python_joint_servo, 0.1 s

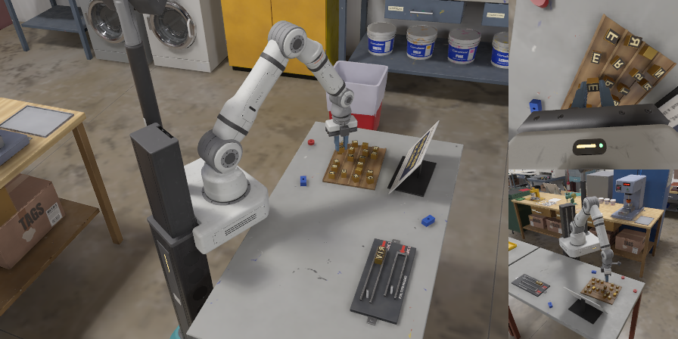R joints 2 41 107 0 32 114, 581 -20 71, 1 0 -100, 90 -43 1, 21. Torso joints 598. Base. Camera -589 -1168 1244, 44 66 -61, 79 -60 -9
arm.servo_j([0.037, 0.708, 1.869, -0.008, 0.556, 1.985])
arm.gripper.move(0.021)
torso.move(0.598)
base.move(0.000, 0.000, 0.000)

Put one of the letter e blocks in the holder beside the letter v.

arm.servo_j([0.109, 0.621, 1.936, -0.006, 0.581, 1.956])
arm.gripper.move(0.011)
